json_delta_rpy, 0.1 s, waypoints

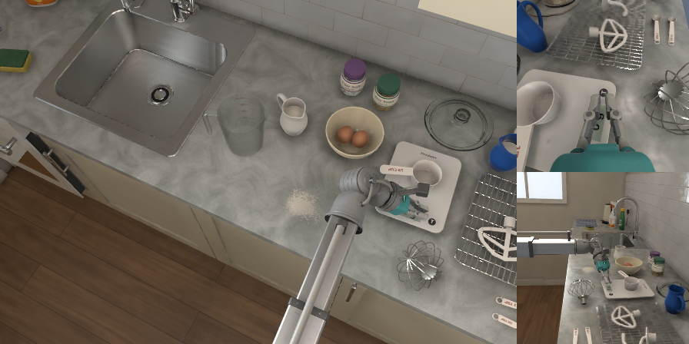R 732 510 67, 73 -39 -57, -48 -88 0, 7. Camera 298 216 1139, 8 44 -89, 95 -31 -6

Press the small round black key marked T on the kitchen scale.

{"arm": {"position": {"x": -35.9, "y": 19.2, "z": 10.0}, "rotation": {"roll": -1.8, "pitch": -3.2, "yaw": 5.6}, "grip": 0.62}}
